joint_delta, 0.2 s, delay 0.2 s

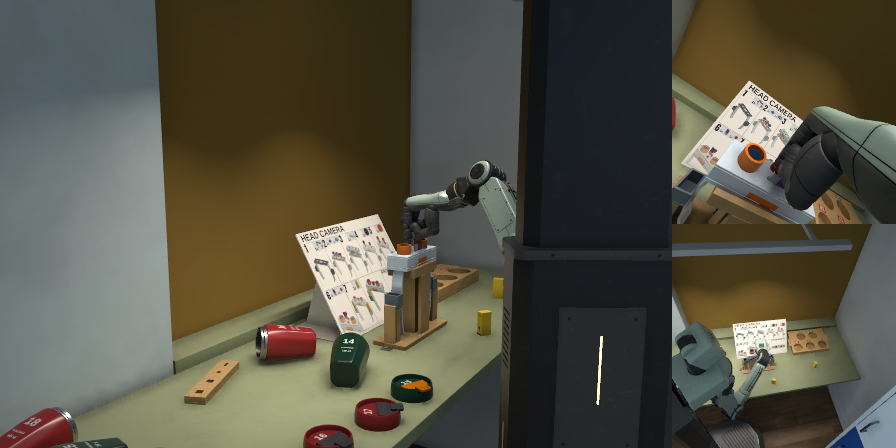R joints -13 -1 126 36 -77 -34, 498 247 1024, 21 30 -93, 53 76 37, 0, tips 27 53 96, 23 57 149, 8 53 90, -14 48 80. Torso joints 720. Base. Camera -1144 350 1327, 99 5 -16, 5 -100 -1

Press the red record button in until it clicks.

R499495479500517487500t501500500i500500501m500500500r500500500 T499 B500500500
